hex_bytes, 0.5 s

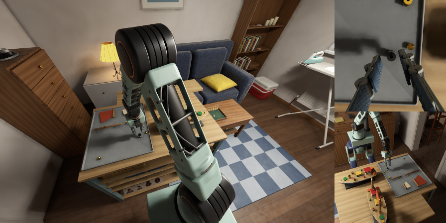R -193 631 451, -8 99 14, 85 0 52, 35. Base. Head -16 45. Camera 1533, 0 71 71, 100 0 0

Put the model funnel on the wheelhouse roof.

7D47FD90F800800800BF3800800800800800
